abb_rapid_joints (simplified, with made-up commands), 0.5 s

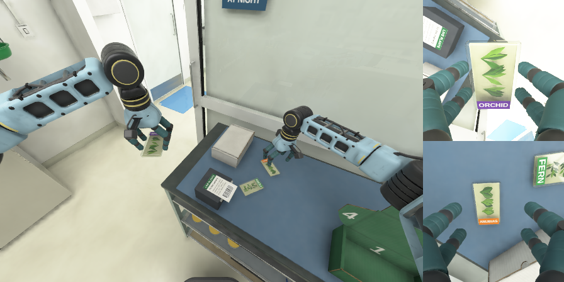R joints 71 45 -78 75 77 -83 -76, 561 -283 993, 3 2 -100, -27 96 1, 72, tips 19 -44 131, 19 44 131, -19 44 131, -19 -44 131. L joints 96 46 -79 106 95 -103 -29, 461 171 1194, 6 1 -100, 0 100 0, 55, tips 18 35 131, 19 -36 131, -19 -35 131, -19 35 131. Torso joints 821. Base. Head 0 45. Camera 136 -1 1524, 71 0 -71, 0 -100 0
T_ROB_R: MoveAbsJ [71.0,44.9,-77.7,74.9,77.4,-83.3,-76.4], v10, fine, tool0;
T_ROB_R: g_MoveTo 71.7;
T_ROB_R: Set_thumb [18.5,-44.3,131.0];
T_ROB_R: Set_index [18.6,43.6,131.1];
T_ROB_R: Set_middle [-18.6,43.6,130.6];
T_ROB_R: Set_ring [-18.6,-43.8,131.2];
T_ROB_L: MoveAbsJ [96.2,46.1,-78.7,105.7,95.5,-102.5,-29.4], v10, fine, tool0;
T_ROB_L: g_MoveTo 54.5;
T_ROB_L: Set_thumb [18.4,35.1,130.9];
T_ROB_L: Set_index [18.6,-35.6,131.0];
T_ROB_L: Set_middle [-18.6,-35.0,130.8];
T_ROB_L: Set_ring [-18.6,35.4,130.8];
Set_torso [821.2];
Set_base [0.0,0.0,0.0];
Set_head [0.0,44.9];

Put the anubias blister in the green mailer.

T_ROB_R: MoveAbsJ [68.2,39.9,-78.4,65.5,75.3,-77.8,-81.7], v100, fine, tool0;
T_ROB_R: g_MoveTo 74.1;
T_ROB_R: Set_thumb [18.5,-44.7,131.0];
T_ROB_R: Set_index [18.6,44.4,131.1];
T_ROB_R: Set_middle [-18.6,44.4,130.6];
T_ROB_R: Set_ring [-18.6,-44.8,131.2];
T_ROB_L: MoveAbsJ [96.2,46.1,-78.6,105.8,95.5,-102.5,-29.4], v10, fine, tool0;
T_ROB_L: g_MoveTo 40.0;
T_ROB_L: Set_thumb [18.3,32.2,130.2];
T_ROB_L: Set_index [18.6,-29.2,129.9];
T_ROB_L: Set_middle [-18.6,-28.6,130.0];
T_ROB_L: Set_ring [-18.6,28.7,130.0];
Set_head [0.0,44.8];
